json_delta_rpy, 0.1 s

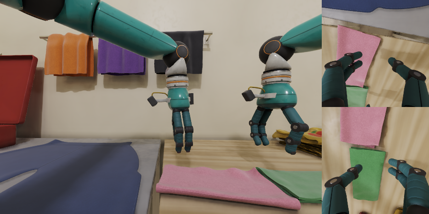R 556 -241 869, -4 4 -100, 98 20 -3, 60, tips 0 -39 146, 12 38 147, -12 38 147. L 569 -6 863, 5 -4 -100, 98 18 4, 60, tips 0 39 146, 12 -38 147, -12 -38 146. Base. Head 6 0. Camera 182 9 959, 100 10 0, 10 -100 0

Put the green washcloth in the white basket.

{"right": {"position": {"x": -0.8, "y": -3.7, "z": -0.4}, "rotation": {"roll": 0.2, "pitch": -0.2, "yaw": 3.1}, "grip": 0.48}, "left": {"position": {"x": -1.9, "y": -3.0, "z": -0.3}, "rotation": {"roll": 0.0, "pitch": 0.0, "yaw": 2.5}}}
